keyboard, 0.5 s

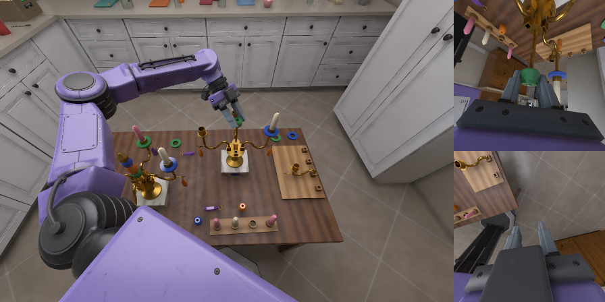R 541 339 170, 0 100 0, 100 0 -10, 35. L 40 443 449, 49 73 -48, 70 0 72, 34. Base. Head 29 54. Camera 746, 0 81 58, 100 0 0

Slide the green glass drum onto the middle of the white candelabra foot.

L> a1 f6 x10
